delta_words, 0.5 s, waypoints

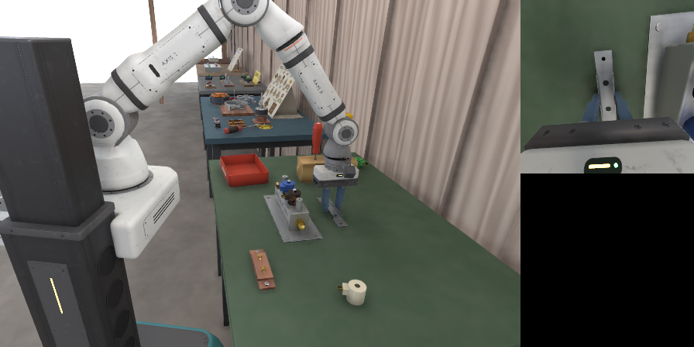R 209 444 772, 0 100 -1, -98 0 -20, 27. Base. Camera 1310, 1 41 91, 100 -2 0

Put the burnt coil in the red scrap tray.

R up 1 tipaway 0 open 15 B500500500
